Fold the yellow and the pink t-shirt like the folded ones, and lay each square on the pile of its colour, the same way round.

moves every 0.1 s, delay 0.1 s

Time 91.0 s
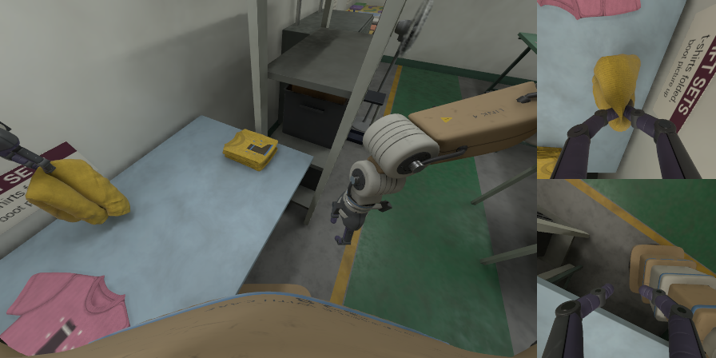C552 R549622300500600500501500400036t500474646i500526647e597528301 L355587326488599512402486517000t500502645i500486644e371515265 E500552

B530480477
B524484482
B518488487
B510494493
B505498497
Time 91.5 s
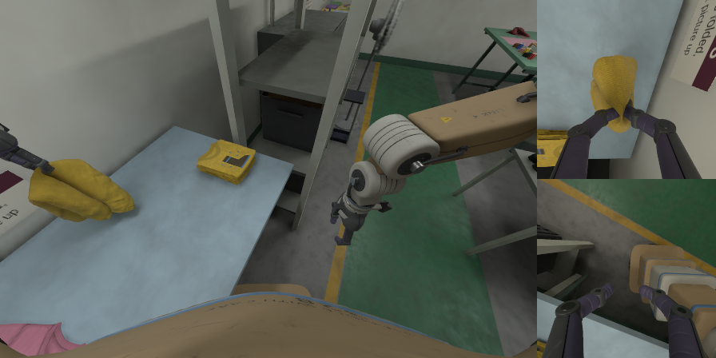C552 R549622300500600500501500400036t500474646i500526647e596527300 L354587326488598512402486517000t500502645i500486644e370515265 E500552

B506498496
B512496492
B519494487
B526492483
B532490479
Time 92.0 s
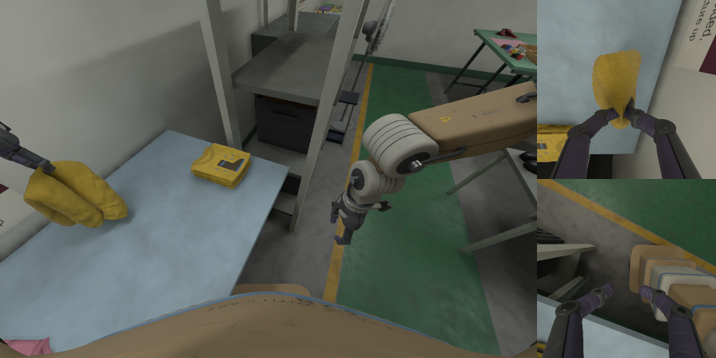C552 R550622301500600500501500400036t500474646i500526647e598528303 L355587327488598513402486517000t500502645i500486644e372514270 E500552

B536489476
B539488474
B542487472
B542487472
B543486471
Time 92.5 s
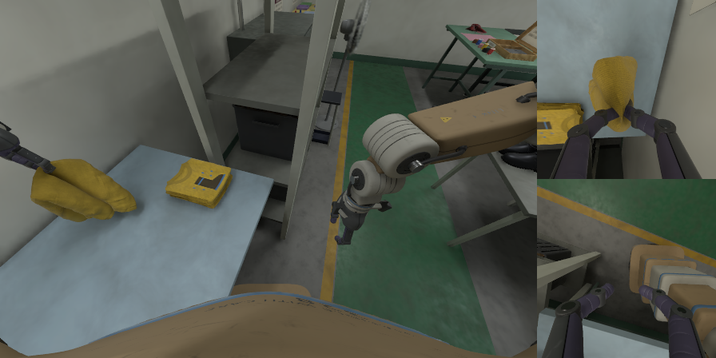C552 R549622301500600500501500400036t500474646i500526647e597528301 L355587327488599512402486517000t500502645i500486644e371515266 E500552

B541487472
R501499498 B538488475
B535489477
B529491481
B523493485
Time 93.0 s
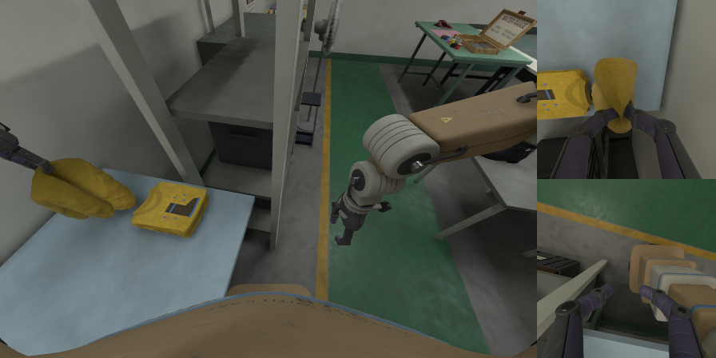C552 R549622300500600500501500400036t500474646i500526647e596528300 L355587326488599512402486517000t500502645i500486644e370515265 E500552

B516495489
B509497494
hold
hold
hold
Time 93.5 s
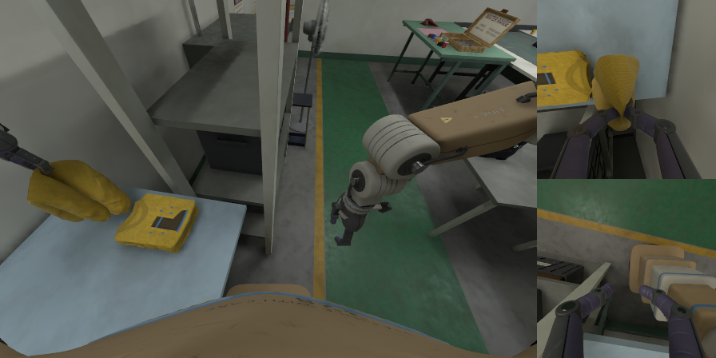C552 R549622300500600500501500400036t500474646i500526647e596527300 L354587326488598512402486517000t500502645i500486644e370515264 E500552

hold
hold
hold
hold
hold
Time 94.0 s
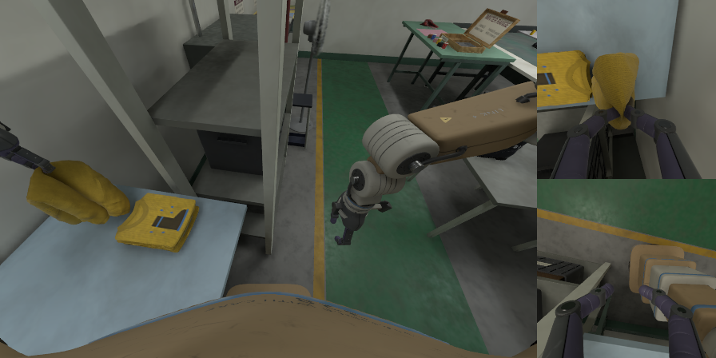C552 R549622300500600500501500400036t500474646i500526647e596528301 L355587327488598512402486517000t500502645i500486644e370515265 E500552

hold
hold
hold
hold
hold
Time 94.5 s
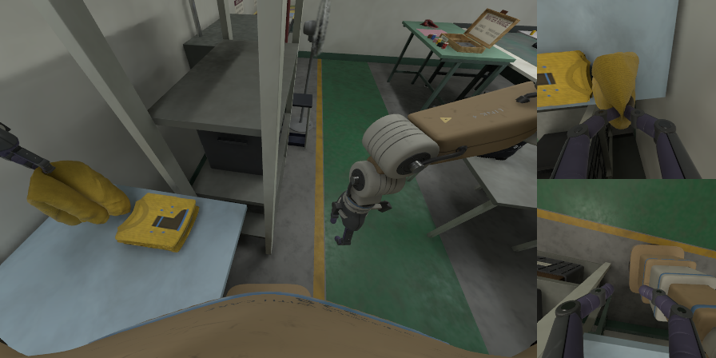C552 R549622300500600500501500400036t500474646i500526647e596528301 L355587326488598513402486517000t500502645i500486644e370515266 E500552

hold
hold
hold
hold
hold
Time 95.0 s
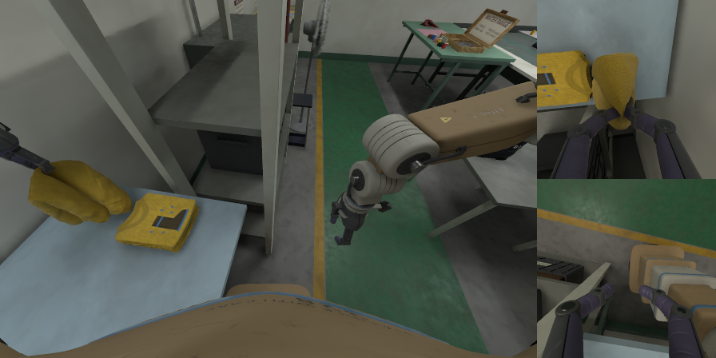C552 R549622300500600500501500400036t500474646i500526647e596528301 L355587326488598513402486517000t500502645i500486644e371515266 E500552

hold
hold
hold
hold
hold
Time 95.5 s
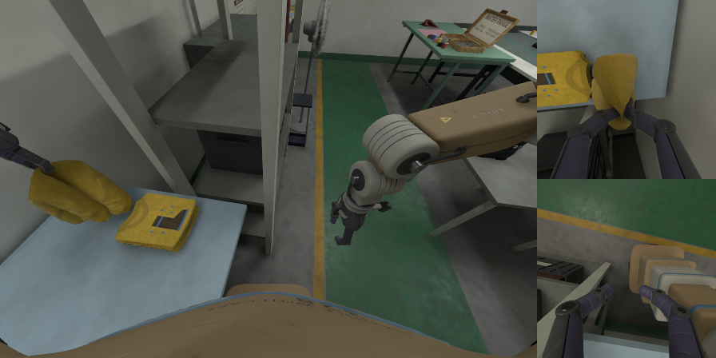C552 R549622300500600500501500400036t500474646i500526647e596528301 L355587326488598513402486517000t500502645i500486644e370515266 E500552

hold
hold
hold
hold
hold
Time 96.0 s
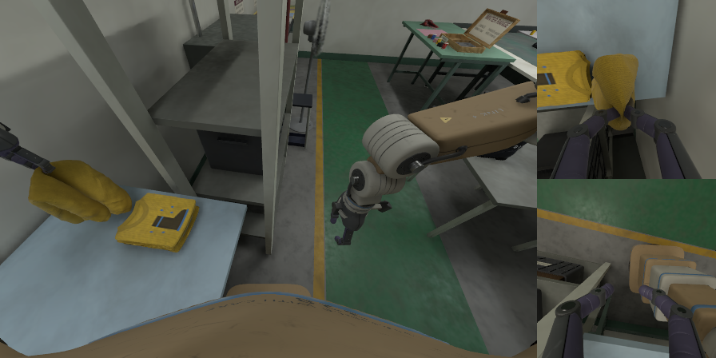C552 R549622300500600500501500400036t500474646i500526647e596528301 L355587326488598513402486517000t500502645i500486644e370515266 E500552

hold
hold
hold
hold
hold
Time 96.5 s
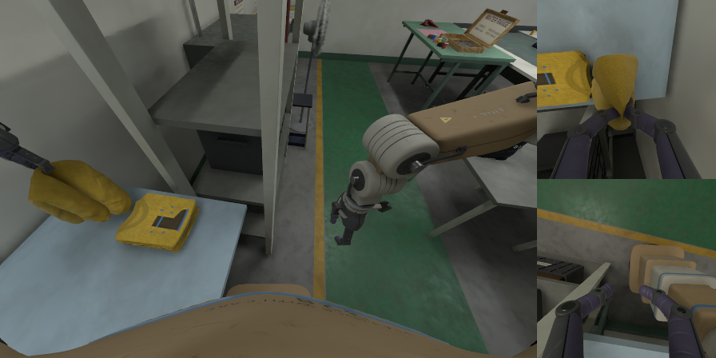C552 R549622300500600500501500400036t500474646i500526647e596528301 L355587326488598513402486517000t500502645i500486644e370515266 E500552

hold
hold
hold
hold
hold
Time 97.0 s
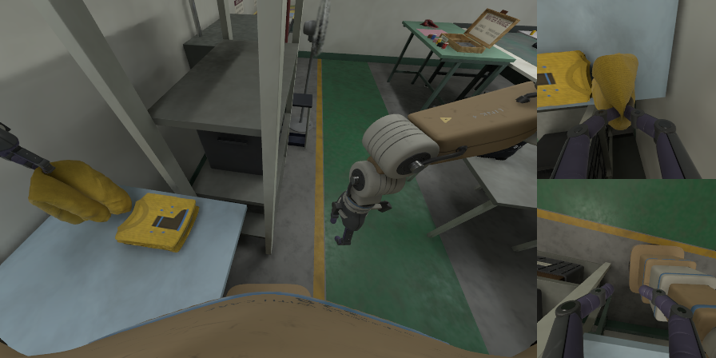C552 R549622300500600500501500400036t500474646i500526647e596528301 L355587326488598513402486517000t500502645i500486644e370515266 E500552

hold
hold
hold
hold
hold
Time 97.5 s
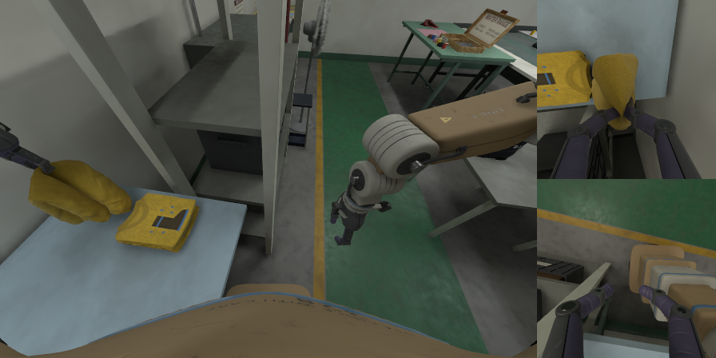C552 R549622300500600500501500400036t500474646i500526647e596528301 L355587326488598513402486517000t500502645i500486644e370515266 E500552

hold
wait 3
L500505499500500502500
L499511499501500503500
L500514499501500503500
L500514499501500503500
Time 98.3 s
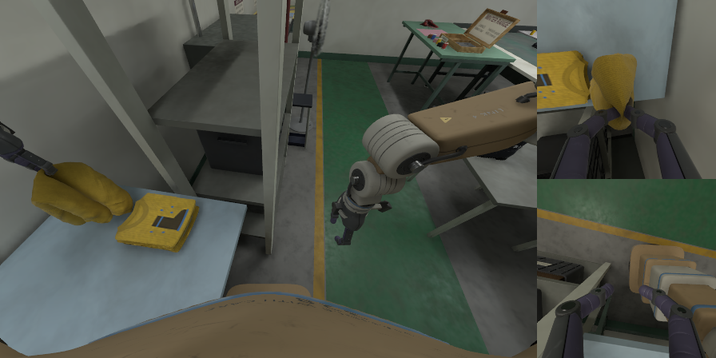C552 R549622300500600500501500400036t500474646i500526647e596528301 L354590327486598513403484517000t500502645i500486644e370516265 E500552

L501515499501500504500
L501515499501499504500
L502514499501500504500
L502514499501500504500
L503514499501500505500
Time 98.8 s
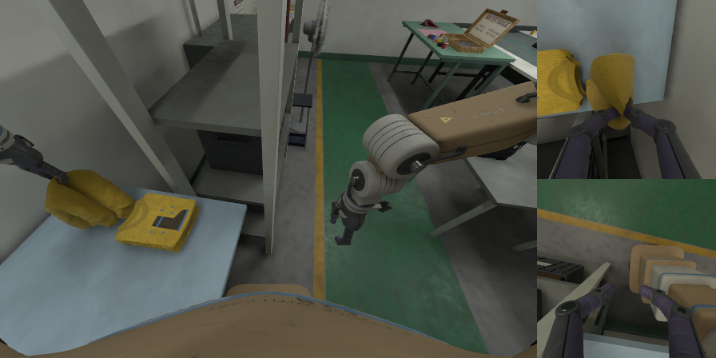C552 R549622300500600500501500400036t500474646i500526647e597528301 L354599327479597514404477516000t500502645i500486644e369520265 E500552

L505515498501500506500
L508515497501500506500
L510515497501500506500
L512515497501500506500
L514515497501500506500
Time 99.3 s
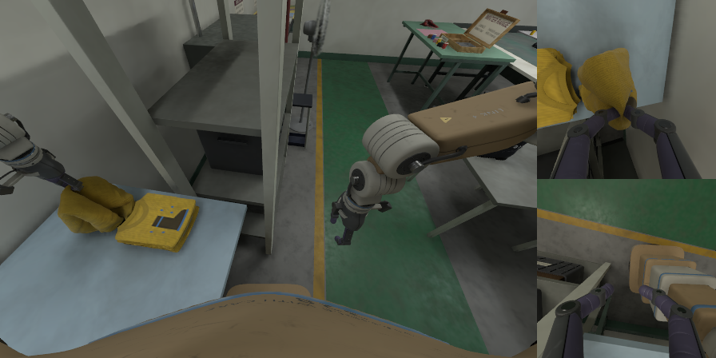C552 R549622300500600500501500400036t500474646i500526647e596528301 L357608327468594515407466515000t500502645i500486644e369524268 E500552

L515515496501500506500
L516515496502500507500
L516514496502500507500
L516513496501500506500
L515513496500500506500
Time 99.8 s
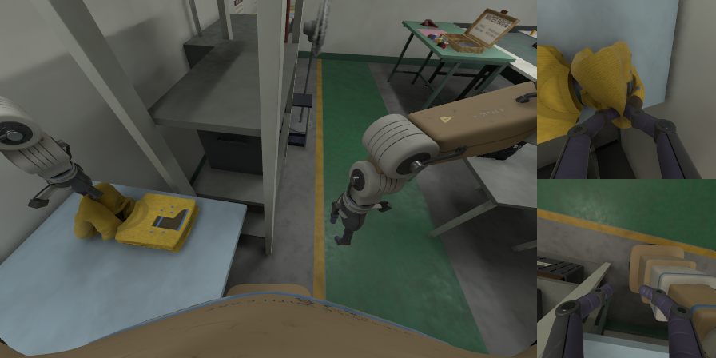C552 R549622300500600500501500400036t500474646i500526647e596528301 L363616325458589518411456514000t500502645i500486644e372526273 E500552

L515513497501500506500
L516512497501500506500
L516511496501500505500
L517511496501500505500
L518511496501500506500
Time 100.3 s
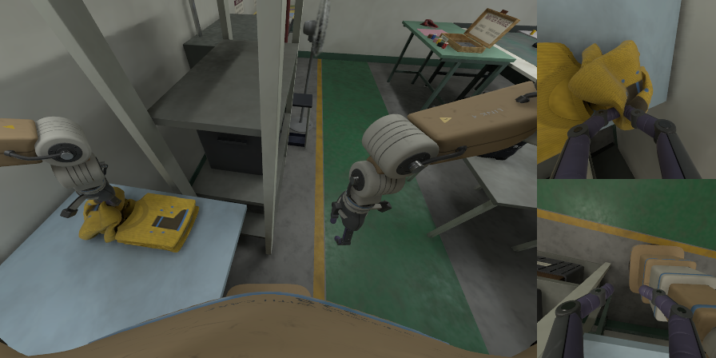C552 R549622300500600500501500400036t500474646i500526647e596528301 L371624324449584519417446513000t500502645i500486644e379530283 E500552

L518511496501500506500
L518510496501500505500
L519509496501500506500e530511522
L519508496500500506500
L512505497500500503500
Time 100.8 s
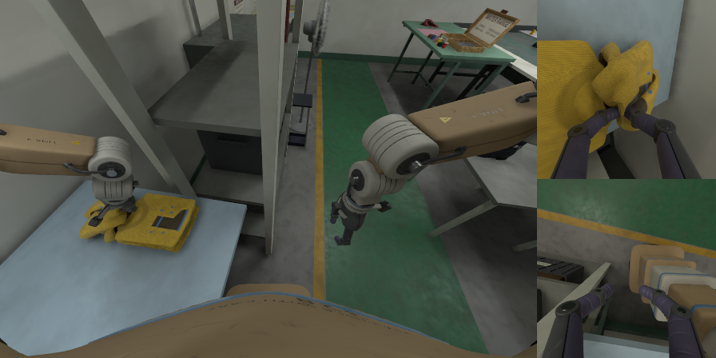C552 R549622300500600500501500400036t500474646i500526647e596528301 L380630323441578520423438512000t500502645i500486644e391536294 E500552

hold
hold
hold
L501498499
hold
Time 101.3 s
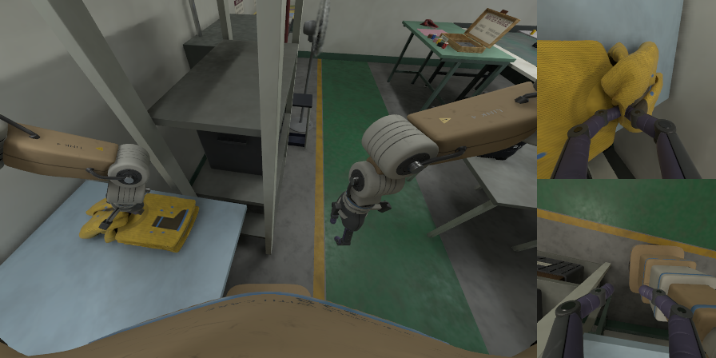C552 R549622300500600500501500400036t500474646i500526647e596528301 L382632322439576520424436512000t500502645i500486644e395538296 E500552

hold
L500498500
hold
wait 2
L498491499500500498500
L495484499500500496500
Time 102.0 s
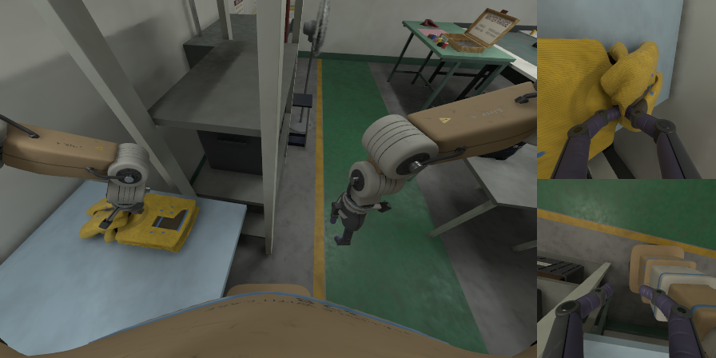C552 R549622300500600500501500400036t500474646i500526647e596528301 L382631323439577520424437512000t500502645i500486644e394536295 E500552

L494481499499500495500
L493480499499500494500
L493479499499500494500
L493479499499500495500
L493480499499500495500
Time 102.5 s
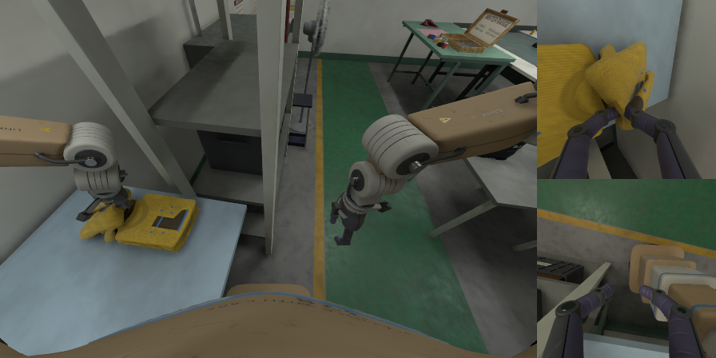C552 R549622300500600500501500400036t500474646i500526647e596528301 L379622323447583519418444513000t500502645i500486644e385529289 E500552

L493480498499500495500
L493479498499500495500
L493479498499500494500
L493478498499500494500
L492478497499500495500
